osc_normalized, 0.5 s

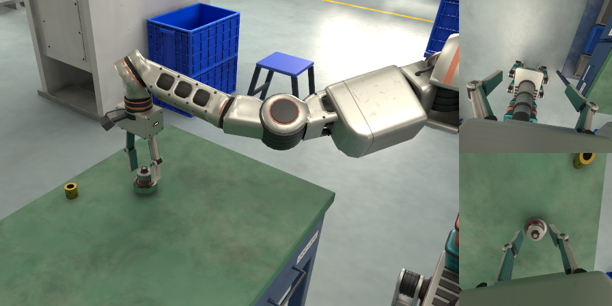R 400 -858 67, 0 0 -100, 0 -100 0, 66. L 419 -15 303, 0 0 -100, 0 -100 0, 144. Camera 1029 -204 718, -70 -45 -56, -56 83 5

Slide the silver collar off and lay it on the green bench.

[-0.001, 0.000, -0.003, 0.000, 0.000, 0.000, 0.80, 0.000, 0.000, 0.000, 0.000, 0.000, 0.000, -1.00]
